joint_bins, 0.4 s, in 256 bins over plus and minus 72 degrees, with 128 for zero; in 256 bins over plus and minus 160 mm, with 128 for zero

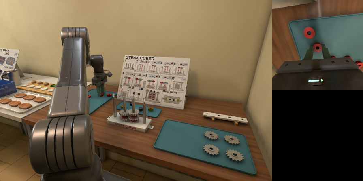R joints -35 69 37 0 74 -55, 685 359 21, 0 0 -100, -100 0 0, 30. Torso joints 414. Base. Camera -153 -271 443, 85 37 -37, 40 -92 -1

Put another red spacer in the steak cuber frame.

129 120 133 128 130 127 47 128 128 128 128
